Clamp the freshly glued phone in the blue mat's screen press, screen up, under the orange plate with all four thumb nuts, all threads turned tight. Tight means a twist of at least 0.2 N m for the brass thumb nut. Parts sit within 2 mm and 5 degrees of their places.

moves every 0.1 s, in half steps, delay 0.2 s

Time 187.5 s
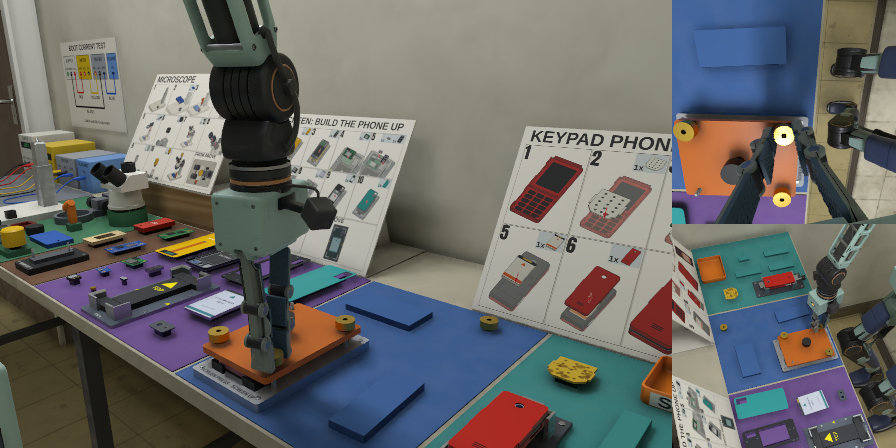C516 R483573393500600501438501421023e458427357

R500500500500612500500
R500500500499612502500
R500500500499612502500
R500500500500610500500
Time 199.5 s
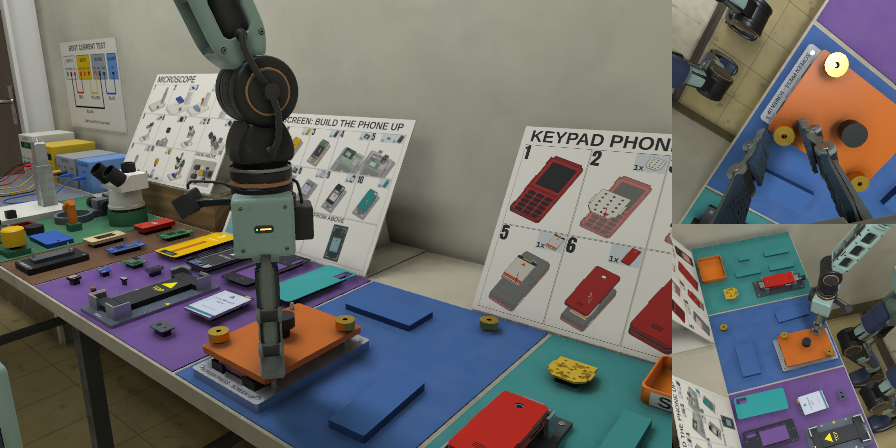C516 R484574393500600500468500595039e448427369

R500498500500390500500
R500500500500390500500
R500502500500390500500
R498500499500388500500
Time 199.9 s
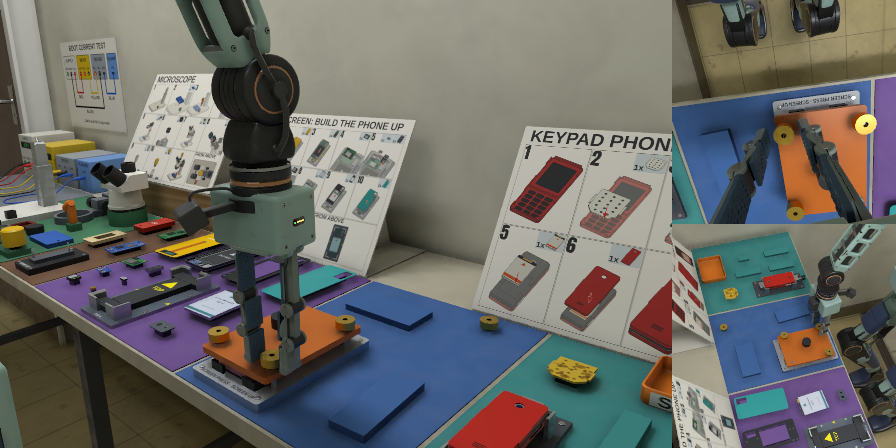C516 R484574393500600500408500540039e452426364

R500500500500388500500
R500500500500388500500e520502483
R500500500499388502500
R500500500500392500500
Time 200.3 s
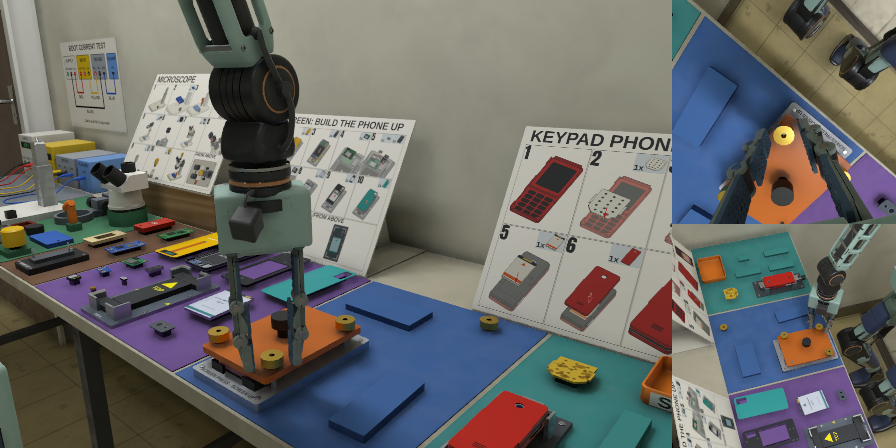C516 R484574393501600500409501458039e457427360

R500500500500390500500
R500500500500390500500
R500500500500390500500
R500500500500386500500
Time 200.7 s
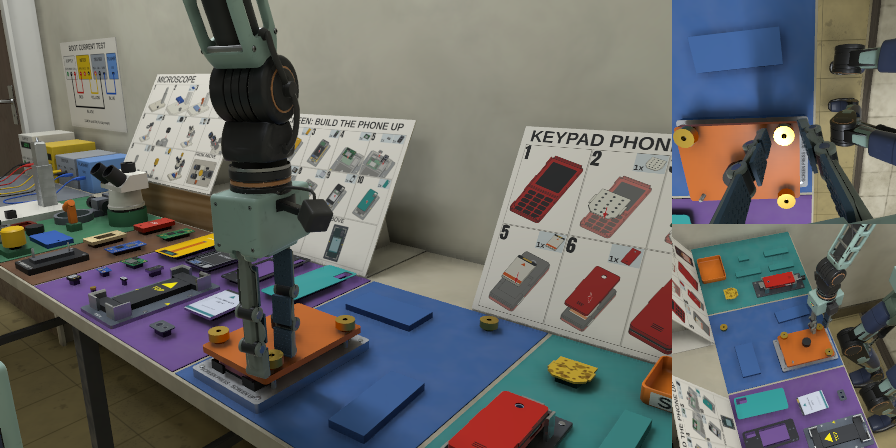C516 R483574393500600500469500405039e462428355

R500500500502388501500
R500502500501390503500
R501502498499404502500
R500500500500422500500
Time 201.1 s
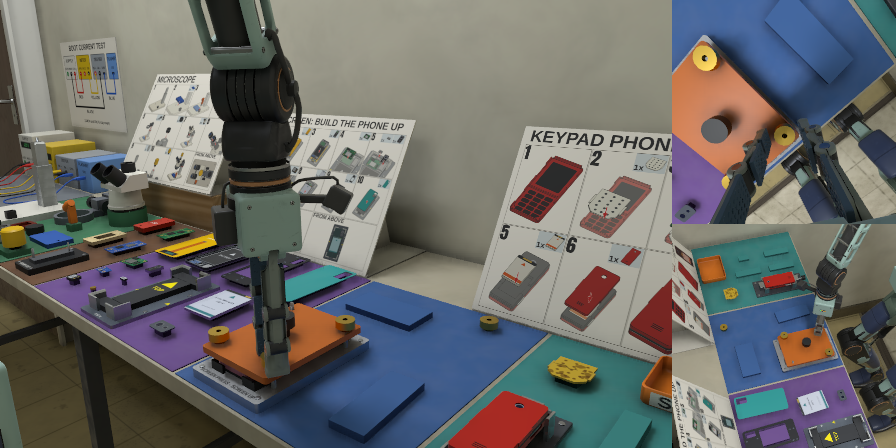C516 R483574393500600500559500419039e468430348

R500500500500454500500
R500500500
hold
hold
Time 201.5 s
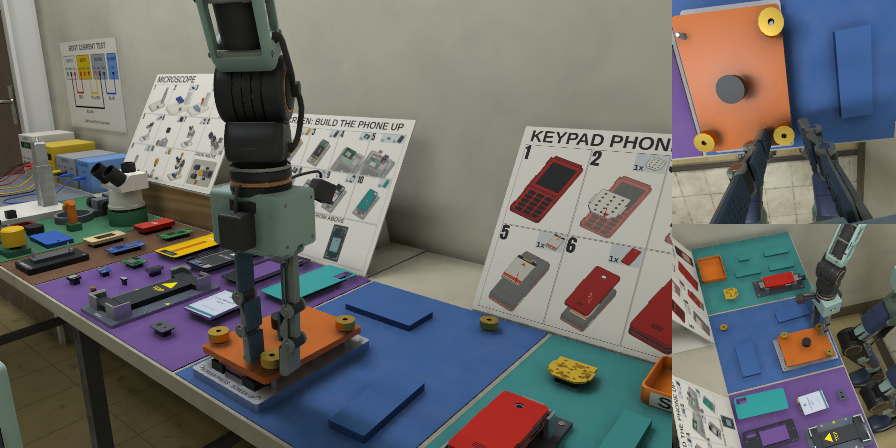C516 R484574393500600500585500447039e471431346

R500500500500522500461
R500500500500546500500
R500500500501576498500
R500500500501600498500
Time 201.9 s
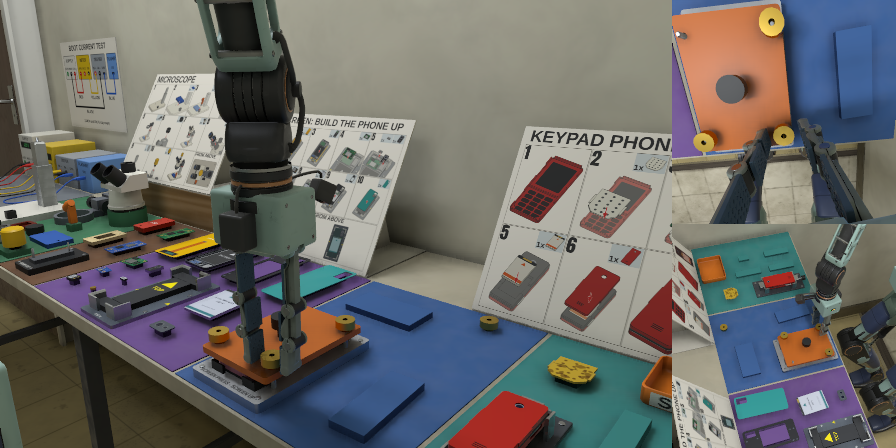C516 R483574393500600500578500438033e470430347

R500500500500610500500
R500500500500612500500
R500500500500612500500
R500500500500612500500
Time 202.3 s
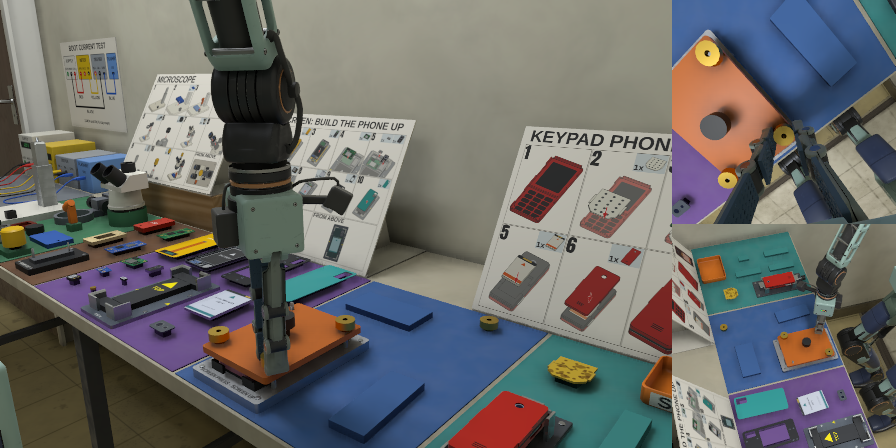C516 R483574393500600501506501400025e464428352

R500500500500610500500
R500500500500612500500
R500500500498612499500
R500500500497610501500
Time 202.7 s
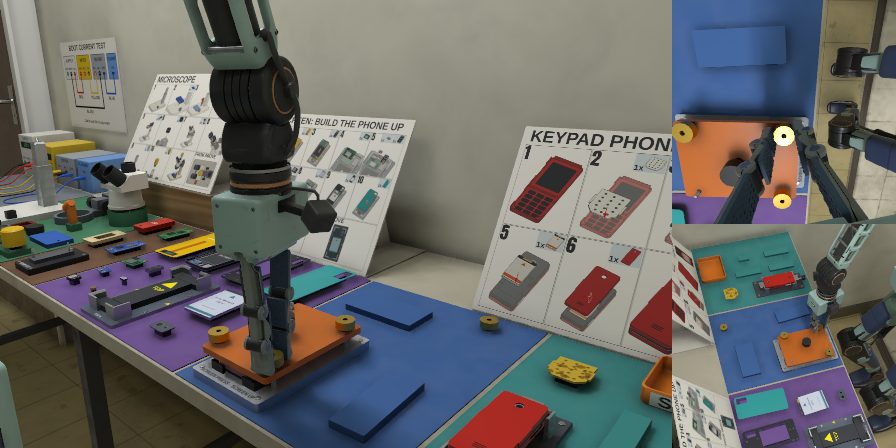C516 R483574393500600501438501422024e459427358

R500500500499612502500
R500500500500612500500e473498527
R500500500500610500500
R500500500500610500500
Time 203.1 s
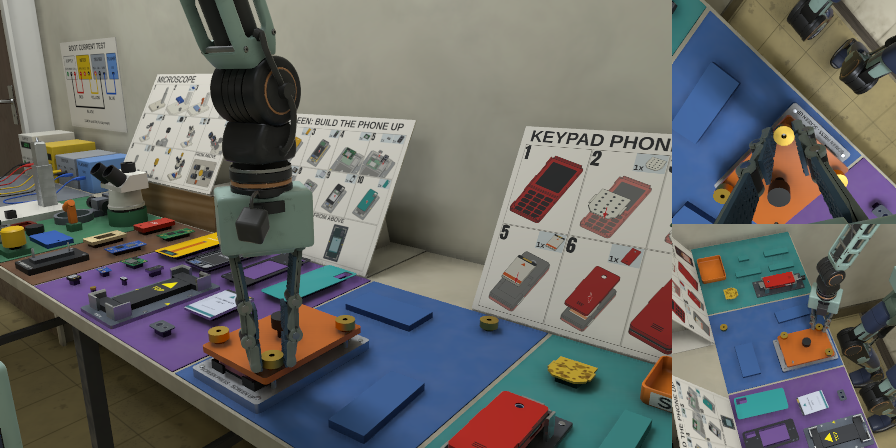C516 R484574393500600501400500504024e454427363

R500500500498610499500
R500500500499610502500
R500500500500610500500
R500500500500610500500
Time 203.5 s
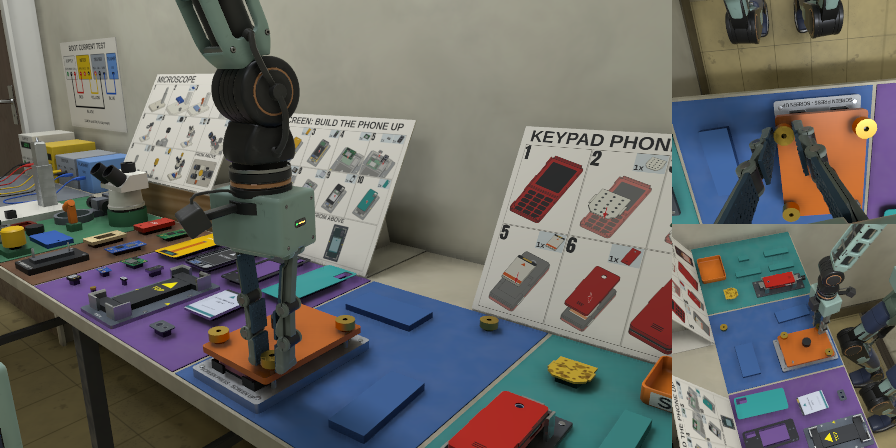C516 R484574393500600500429500570024e449427368

R500500500500612500500
R500500500500610500500
R500500500500612500500
R500500500499612502500
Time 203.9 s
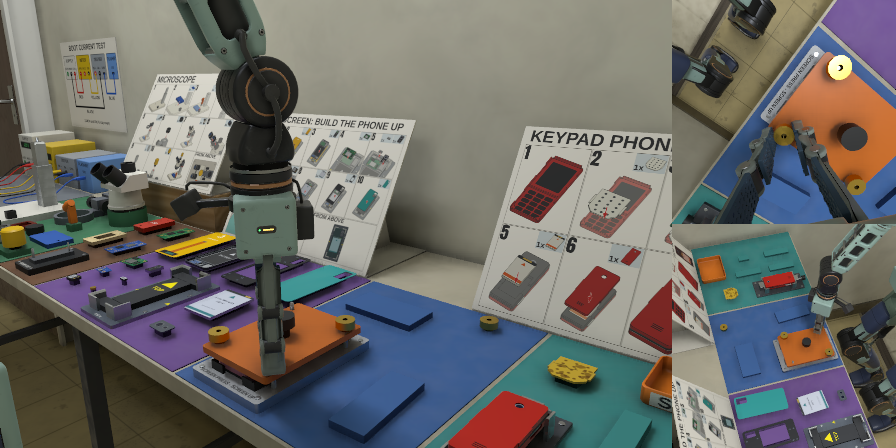C516 R484574393500600501503499600024e445427373

R500500500499610502500
R500500500498612499500
R500500500498610499500
R500500500497612501500
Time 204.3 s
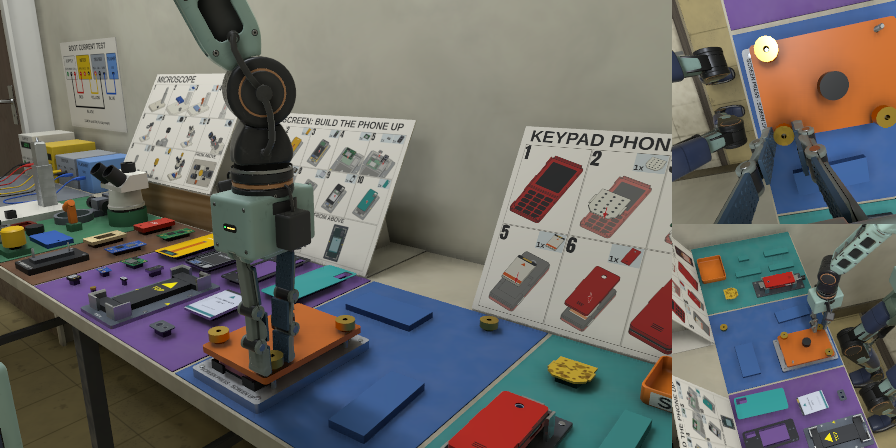C516 R484574393500600501583500556024e440429378

R500500500497610501500
R500500500498612499500e465518537
R500500500500612500500
R500500500500608500500
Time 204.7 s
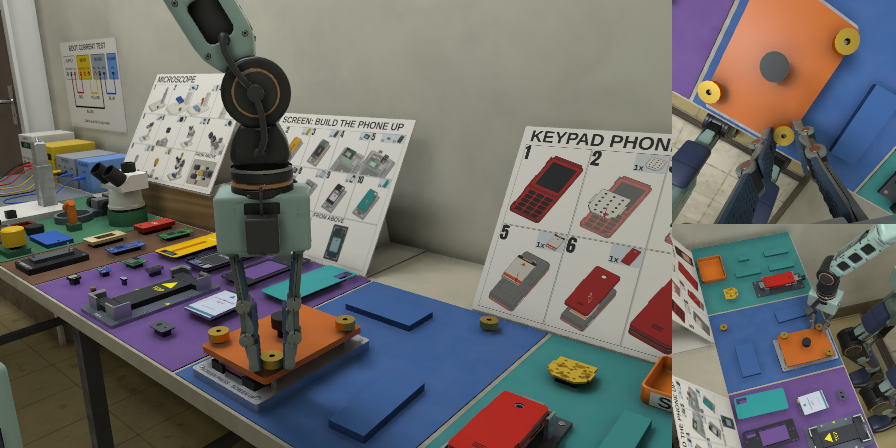C516 R484574393500600500597500476024e433432385

R500500500498600499500
R500500500497582501500
R500500500500548500500
R500500500500516500500
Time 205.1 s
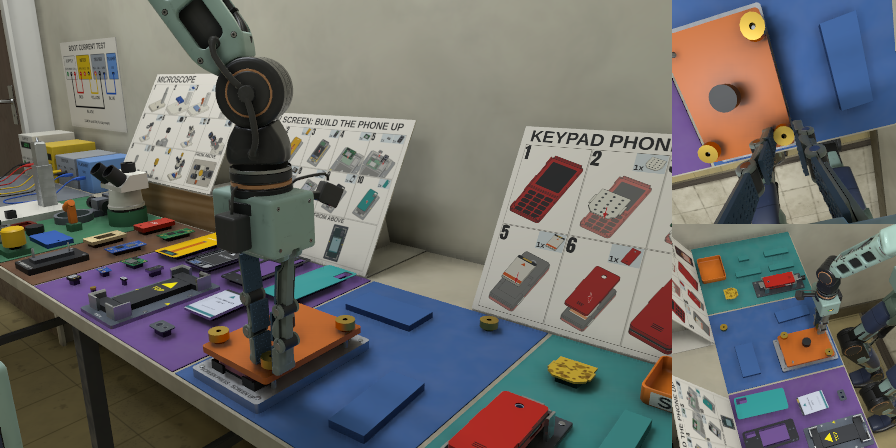C516 R484574393500600500556500417024e428436391

hold
hold
R500500500500478500514
R500500500500452500500
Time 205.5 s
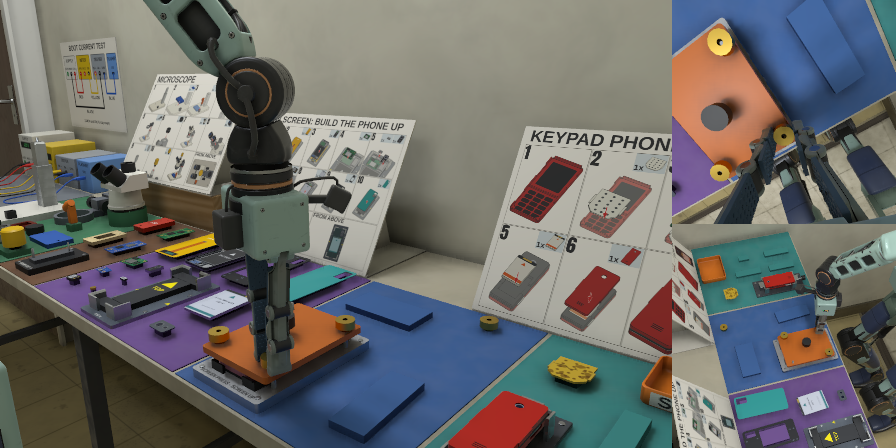C516 R484574393500600500550500414024e427436392

R500500500500422500500
R500500500500400500500
R500500500501390498500
R500500500502390501500
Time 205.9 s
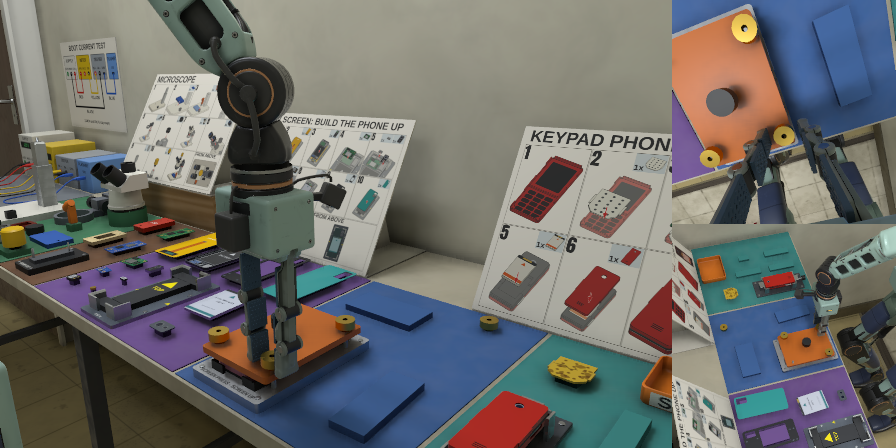C516 R484574393500600500582500443039e431433388

R500500500502388501500
R500498500500390500500
R500498500500388500500
R500500500500388500500
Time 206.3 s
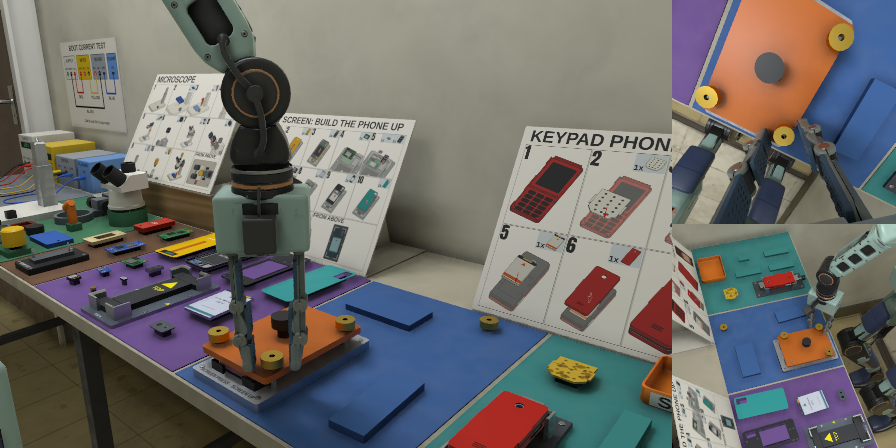C516 R484574393500600500598500522039e437430381

R500500500502390501500
R498500499502390501500
R500500500500390500500
R500500500500390500500
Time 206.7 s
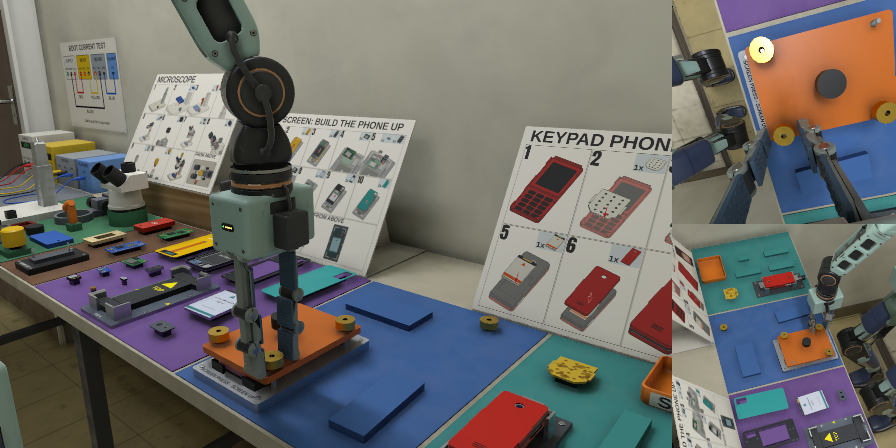C516 R484574393500600500540500592039e443428375

R502500501500388500500
R501500498500392500500
R500500500500402500500
R500500500500420500500
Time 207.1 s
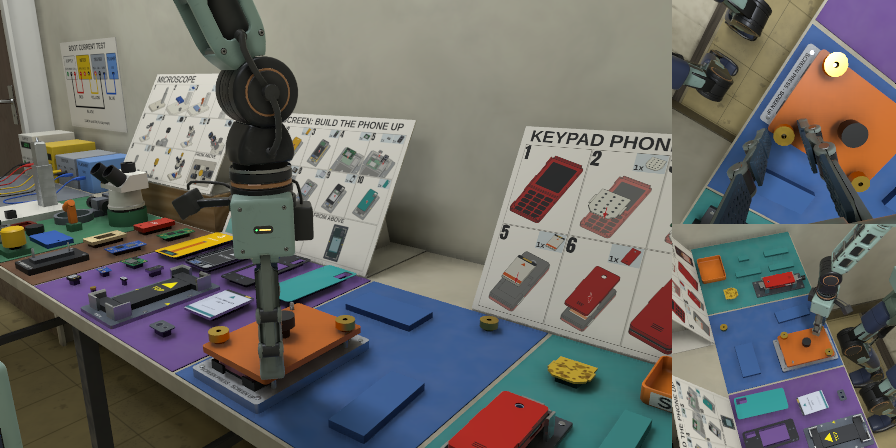C516 R484574393500600500468500595039e448427370

R500498500500456500500
R500498500500484500500
hold
hold
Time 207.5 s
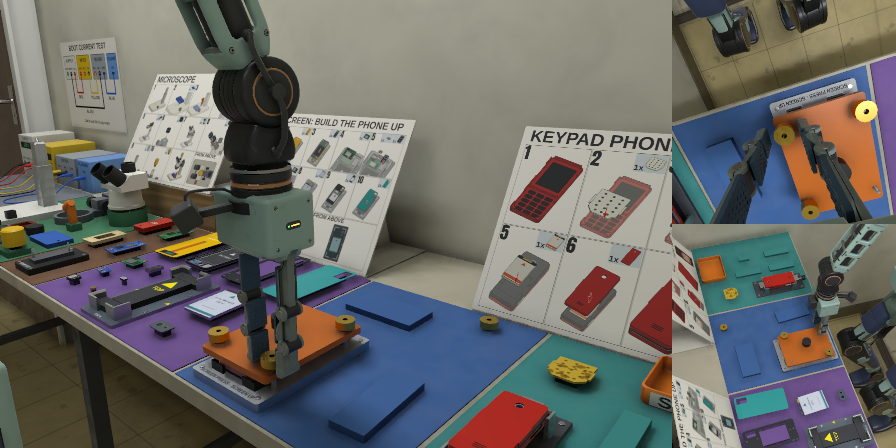C516 R484574393501600500428500569039e450427367

R500502500500522500461
R500502500500548500500
R500500500500578500500
R500500500500598500500
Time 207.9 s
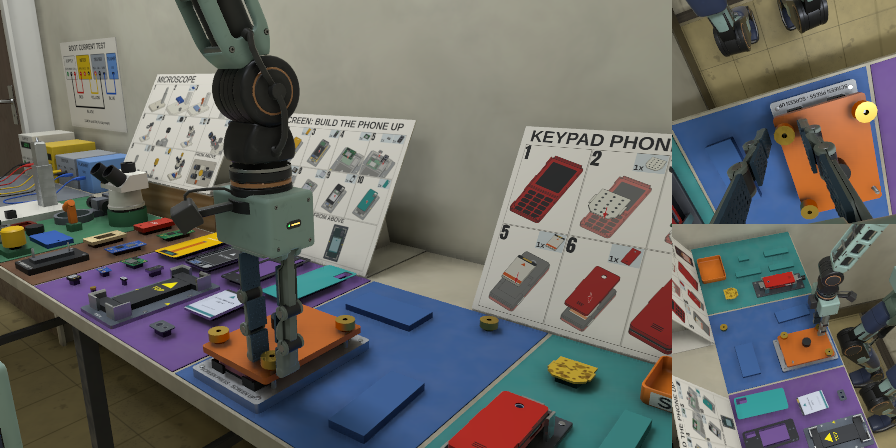C516 R484574393500600500440500580027e449427368

R500500500502608501500e475504526
R500500500500612500500
R500500500500612500500
R500500500500612500500
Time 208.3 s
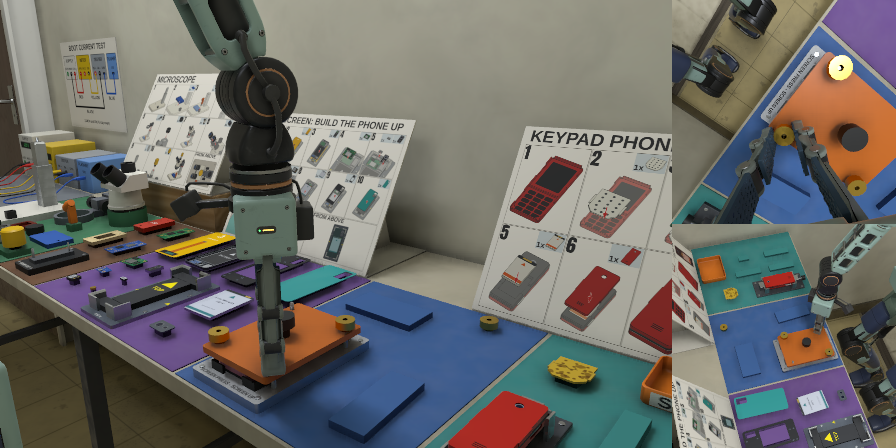C516 R484574393500600500514500599024e444428374

R500500500500612500500
R500500500500610500500
R500500500500610500500
R500500500497610501500
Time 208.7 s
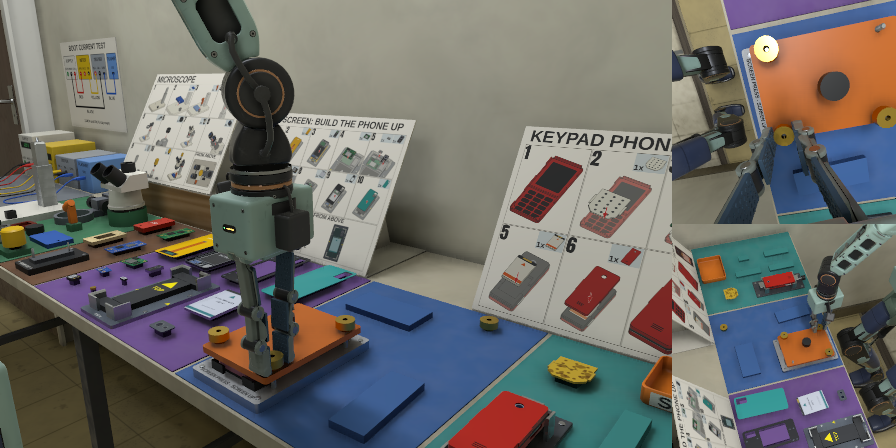C516 R484574393500600501583500555024e439429379

R500500500497610501500
R500498500498612499500
R500498500500612500500
R500498500500608500500
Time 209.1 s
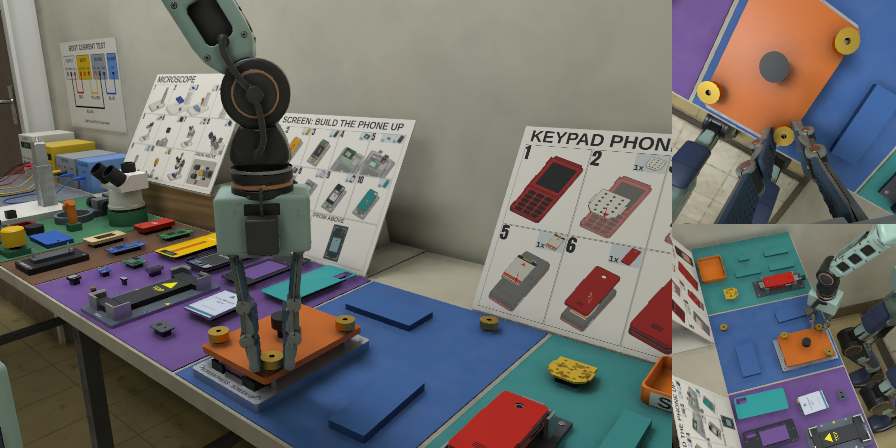C516 R484574393500600500597500475024e433432386

R500498500498598499500
R500498500497582501500
R500498500500546500500
R500498500500516500500
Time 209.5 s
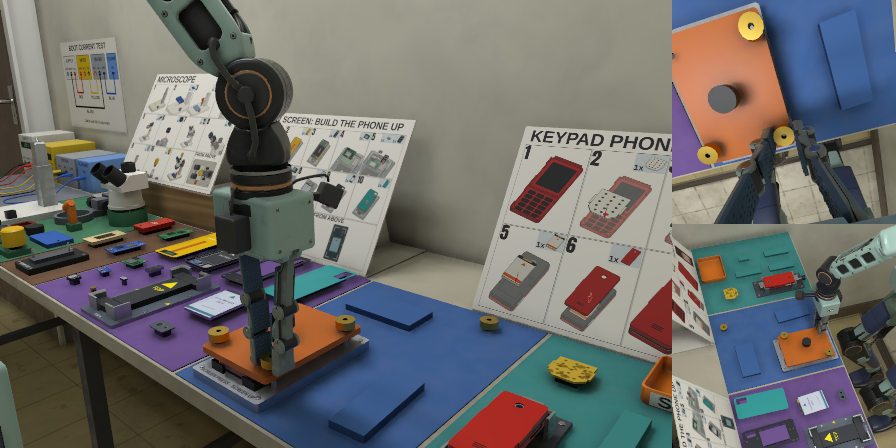C516 R484574393500600500557500418024e427436392

hold
R500498500500500500500
R500498500500496500515
R500498500500478500500
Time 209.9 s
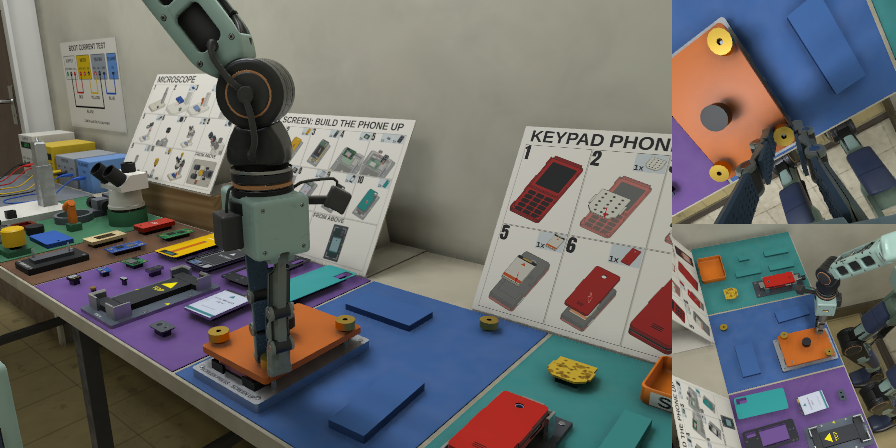C516 R484574393500600500551500414024e427437392

R500498500500456500500
R501500498500426500500
R498502499500402500500
R500500500502390501500
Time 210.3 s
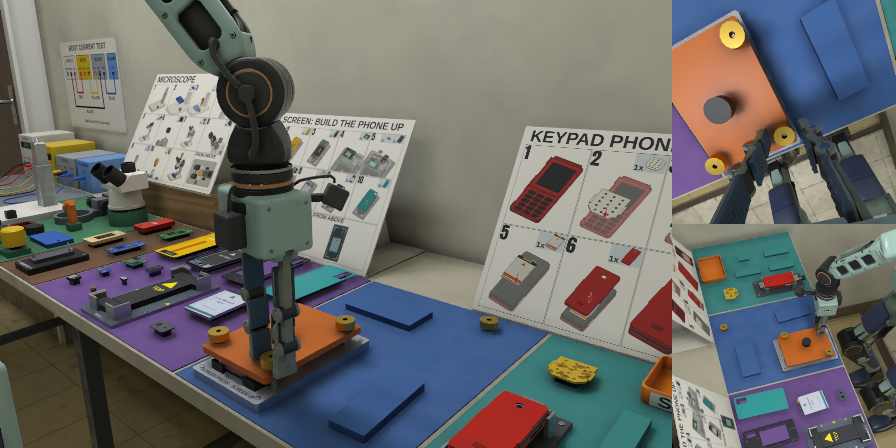C516 R484574393500600500576500435039e429435390

R500500500502388501500
R500500500500388500500
R500500500501388498500
R500498500502390501500
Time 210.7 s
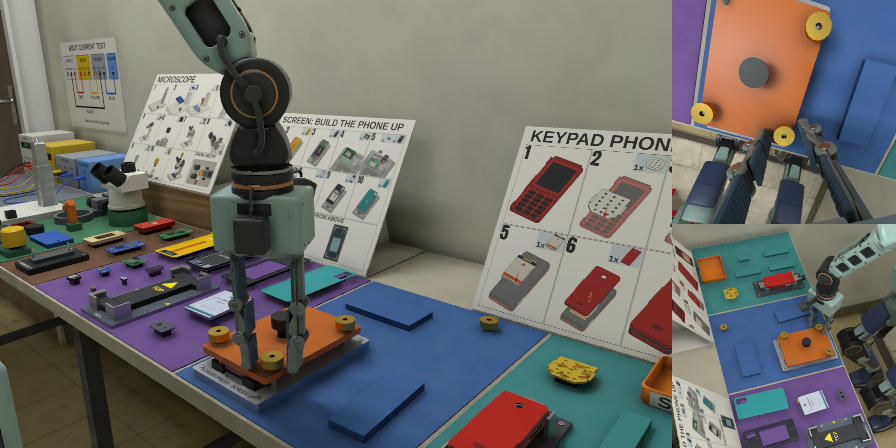C516 R484574393500600500600500501039e436431383

R500498500502388501500
R500500500500390500500
R500500500500388500500
R500500500500388500500
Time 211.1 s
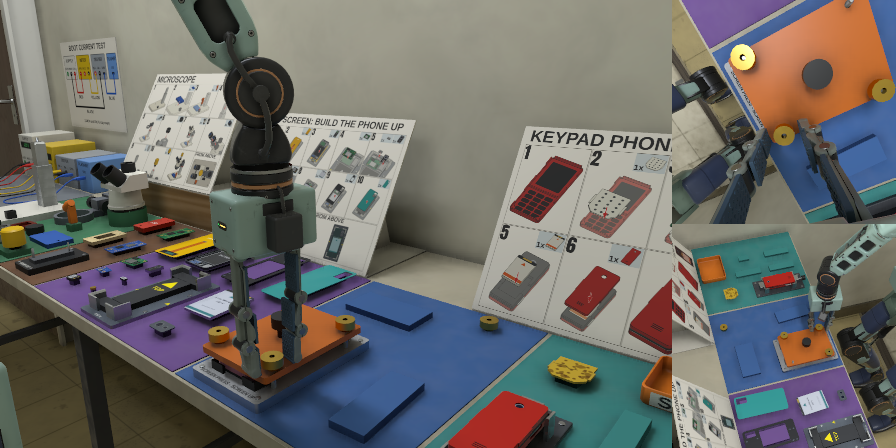C516 R484574393500600500566500575039e442428376

R500500500500388500500
R500500500500390500500
R500500500502390501500
R500500500502390501500
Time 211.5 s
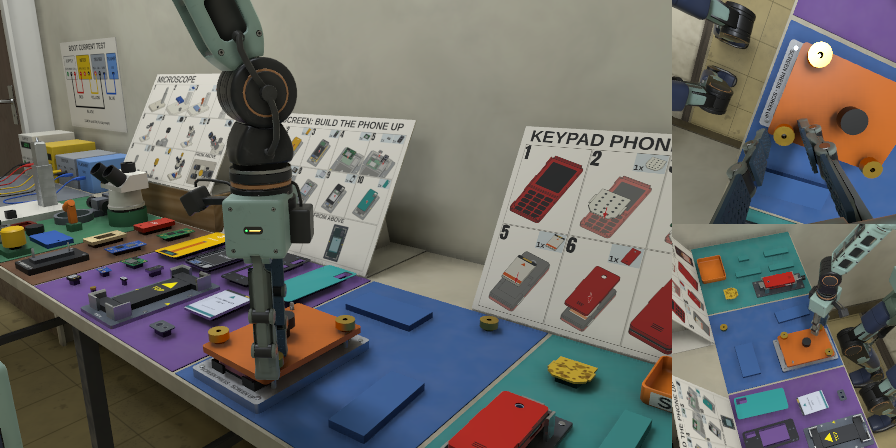C516 R484574393500600500478500598039e447427371

R501498498500392500500
R500498500500402500500
R500500500500420500500
R500500500500452500500
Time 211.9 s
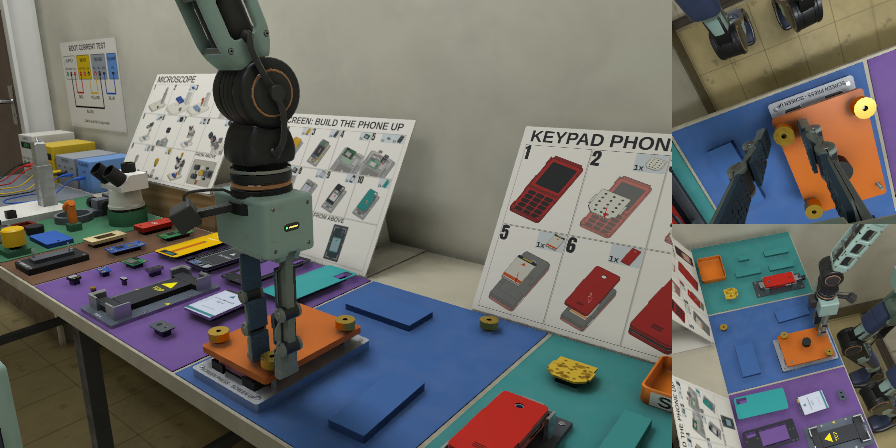C516 R484574393500600500420500560039e451427366

hold
R500500500
hold
R500500500500504500461
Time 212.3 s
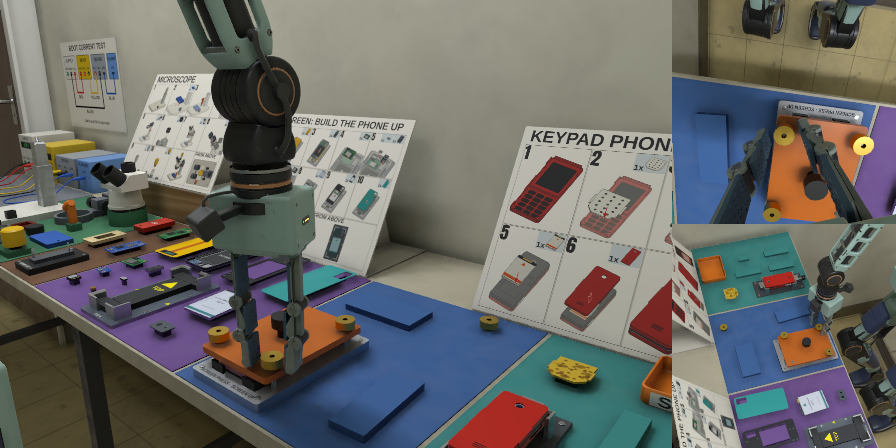C516 R484574393500600500406500534039e453427365

R500500500500522500500
R500500500500544500500
R500502500500568500500
R500500500500586500500
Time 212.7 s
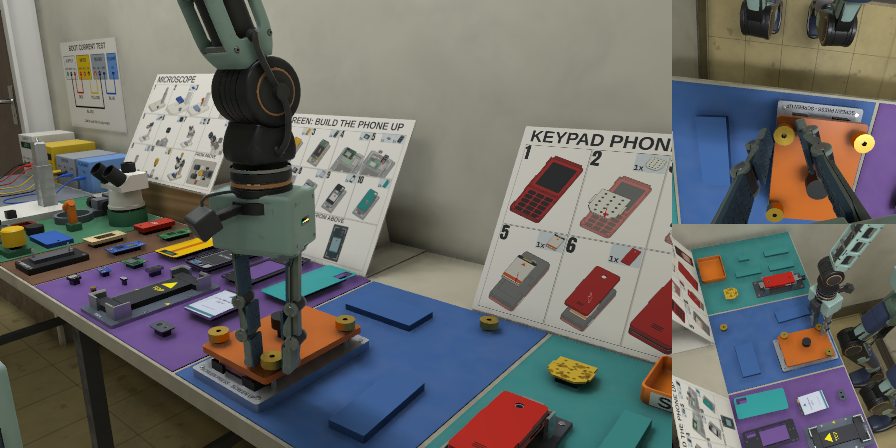C516 R484574393500600500410500544024e452427366

R500500500500594500500
R500500500500594500500
R500500500499594502500e476504528
R500502500499596502500
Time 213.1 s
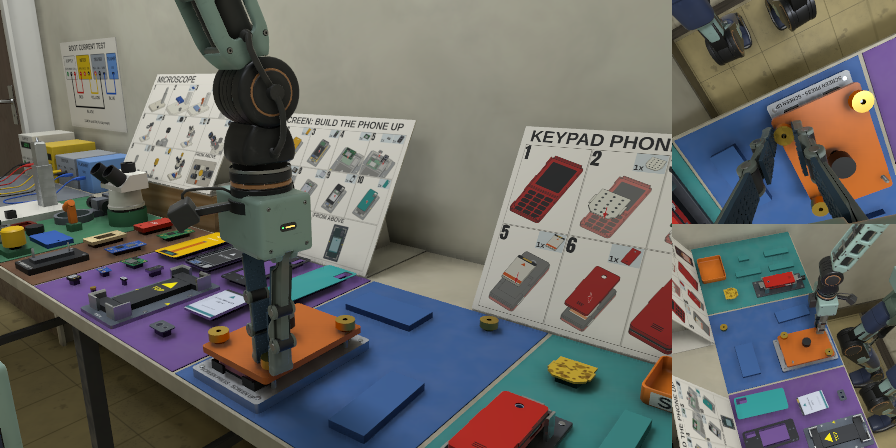C516 R484574393500600500454500589023e448427370

R500502500498596499500
R500502500498592499500
R500500500498576499500
R500500500500560500500
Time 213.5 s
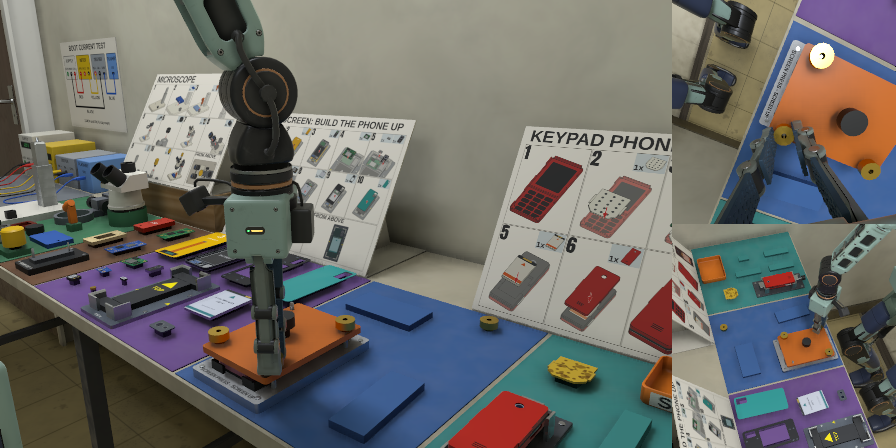C516 R484574393500600500523500597023e443428375

R500500500500552500500
R500500500500550500500
R500500500500550500500
R500500500500550500500
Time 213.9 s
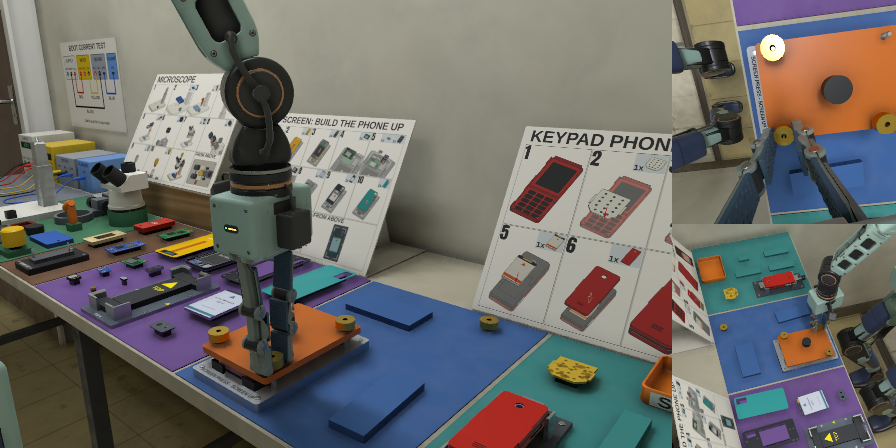C516 R484574393500600500564499577023e440429378

R500500500499552502500
R500500500499550502500
R500500500500550500500
R500500500498550499500
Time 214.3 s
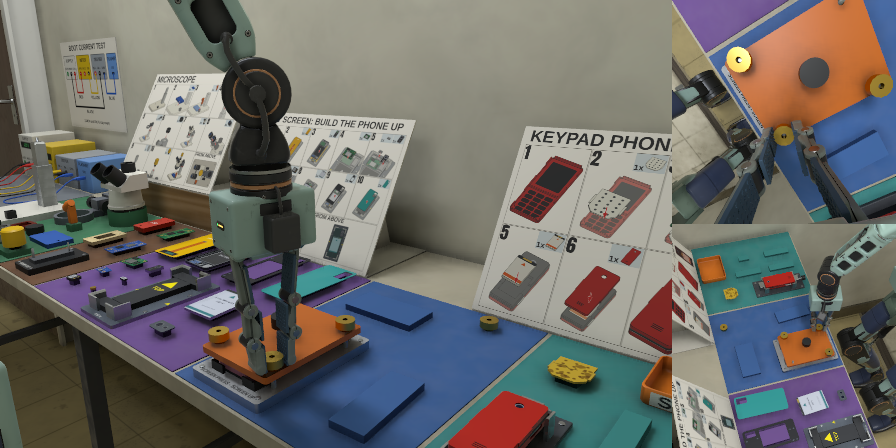C516 R484574393500600501588500547023e438430380

R500500500497550501500
R500500500499552502500
R500500500500552500500
R500500500500550500500
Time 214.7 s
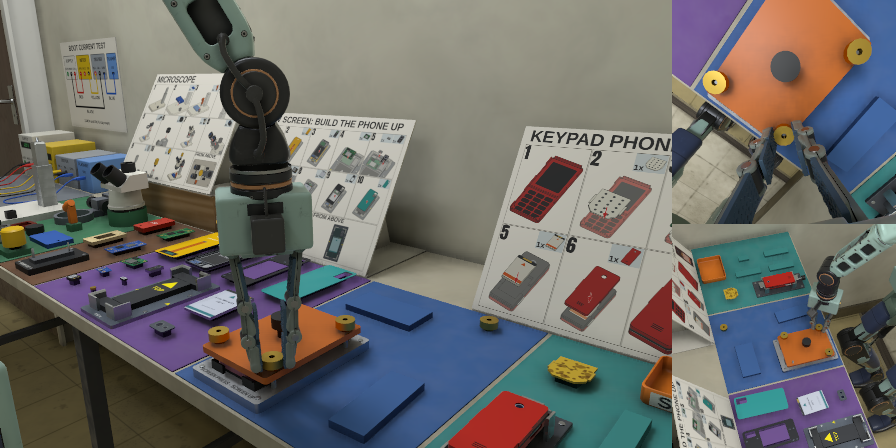C516 R484574393500600500600500507023e435431383

R500500500500536500500
R500500500500526500500
R500500500500520500500
R500500500500518500500
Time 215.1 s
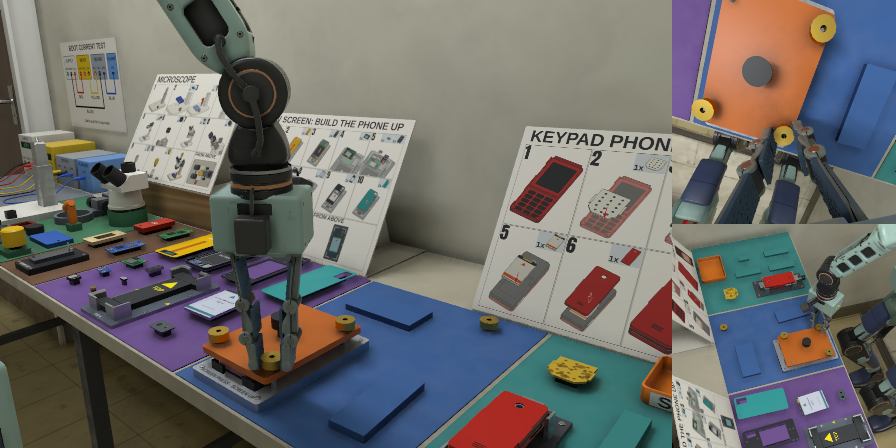C516 R484574393500600500598500479023e433432385

R500500500500518500500
R500500500500496500500
hold
hold
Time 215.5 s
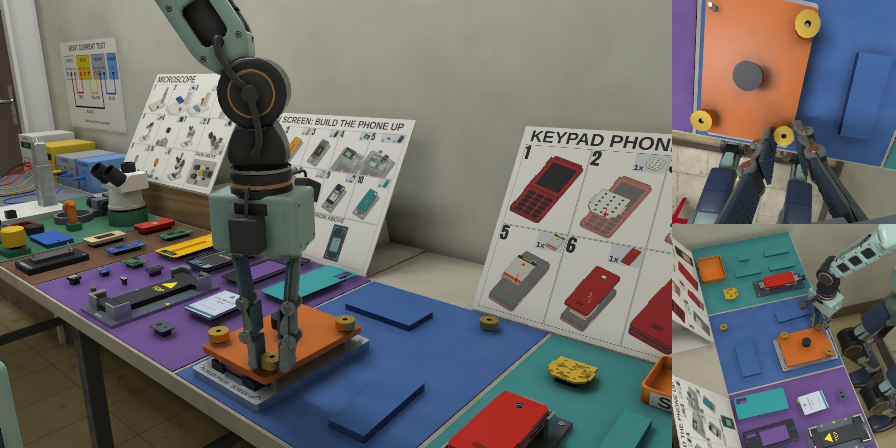C516 R484574393500600500596500472023e433432386

hold
hold
R500500500500506500500
R500500500500514500500
R500500500500514500500
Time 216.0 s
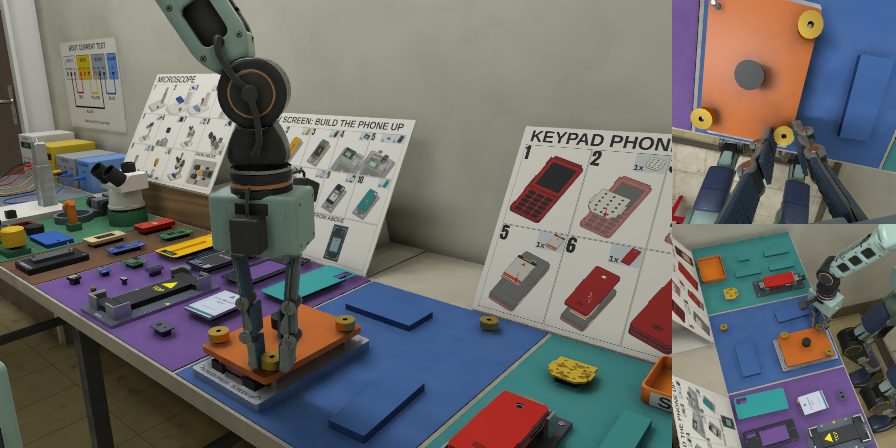C516 R484574393500600500596500472023e433432386

hold
hold
R500500500500502500516
hold
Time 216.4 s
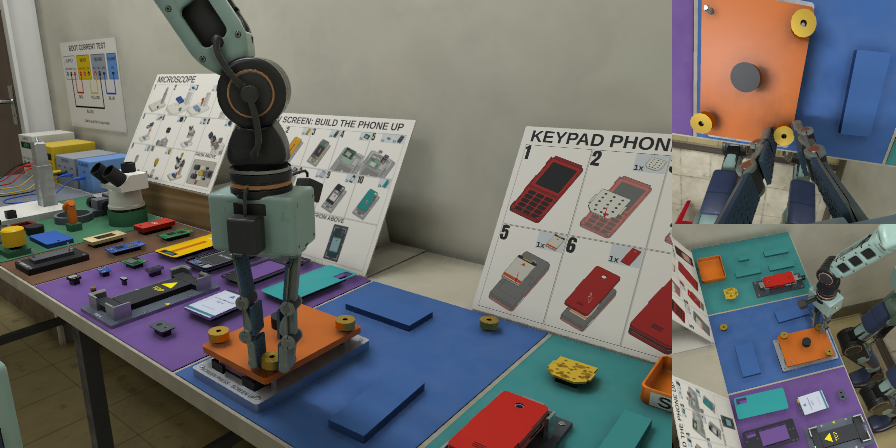C516 R484574393500600500595500468023e432433386

hold
hold
hold
hold
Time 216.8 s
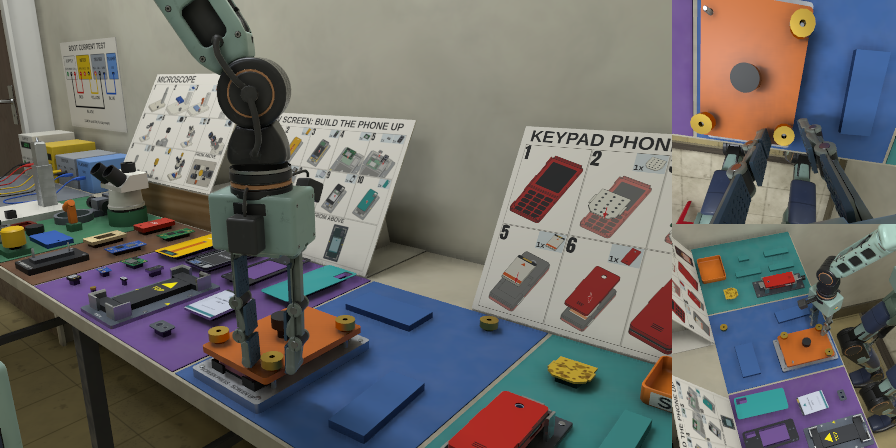C516 R484574393500600500595500468039e432433386

R500484500
R504468501500498500500
R522468511500488500500
R547476525500474500500
R570488539500444500500
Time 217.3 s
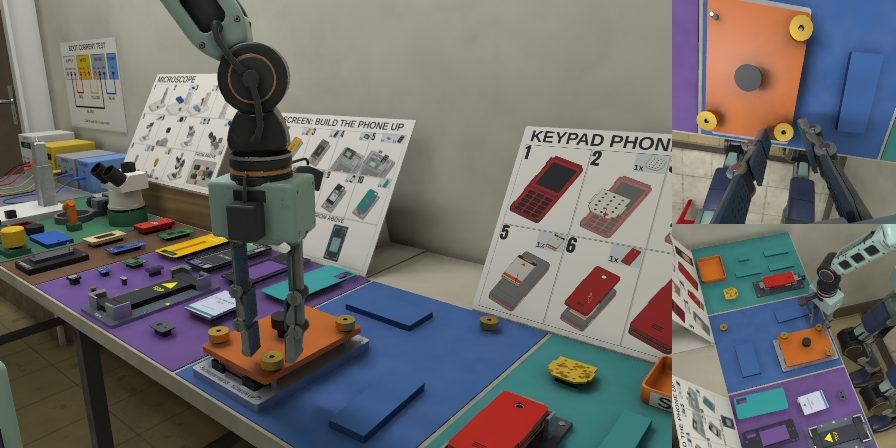C516 R486569394501600501596500471039e430431384

R584496545500416500505
R587500544500402500500
R581500542500396500500
R575500540503394499500
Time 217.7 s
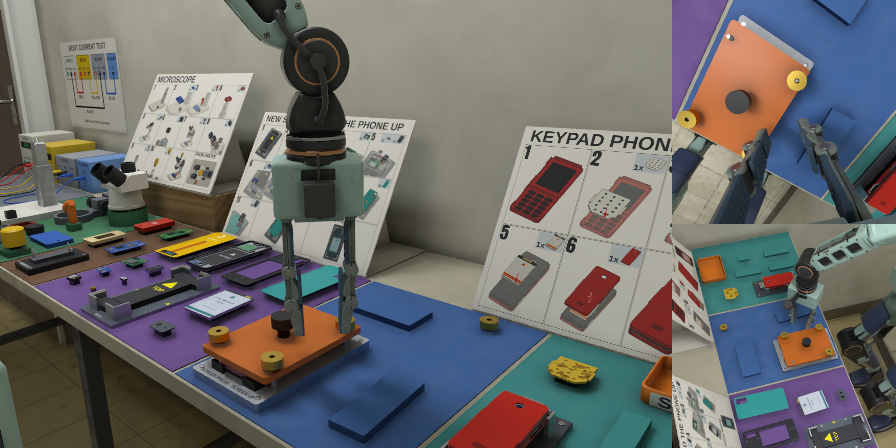C516 R502568403500600500597500526044e442435387

R572500539503394499500
R568502536503396499500
R568506538503394499500
R568512536502394501500
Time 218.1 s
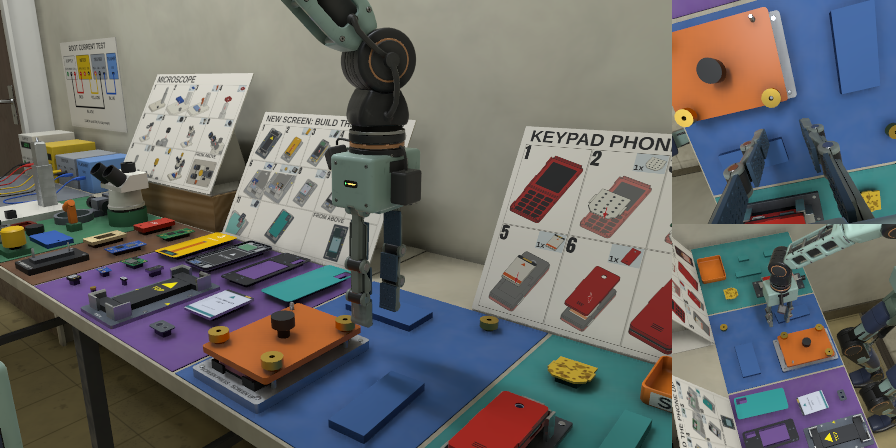C516 R518568412500600500548500587044e455441387

R570514539503394499500
R572516539503396499500
R575514540503396499500
R584518545503396499500e565570501
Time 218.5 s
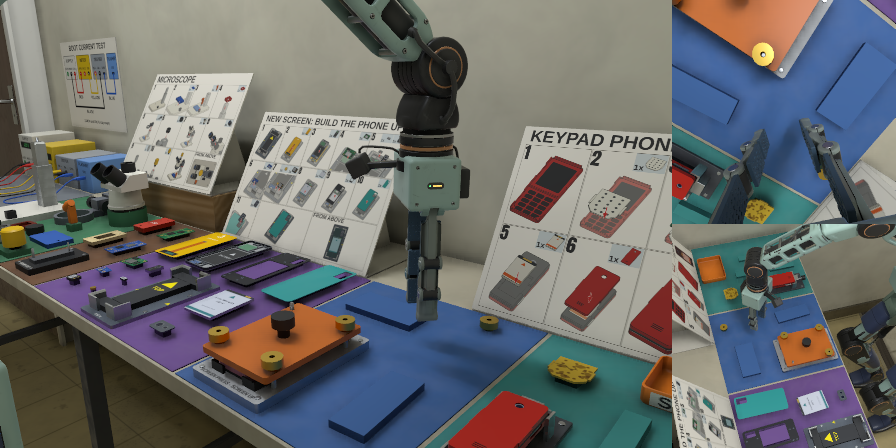C516 R535571421499600500462500593044e470450386

R586520546503404499500
R577524543501432498500
R563526532501462498500
R536518520503484499500
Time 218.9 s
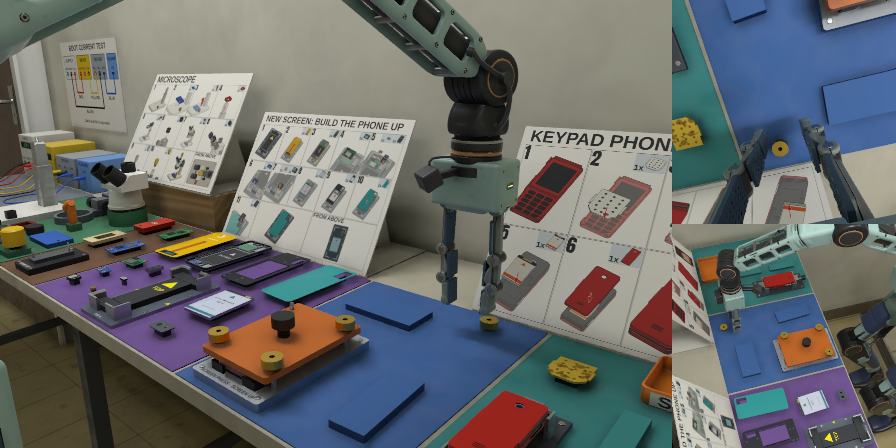C516 R552576430499600499416500555044e483468387

R512508508
hold
R498500499501500498500
R500500500
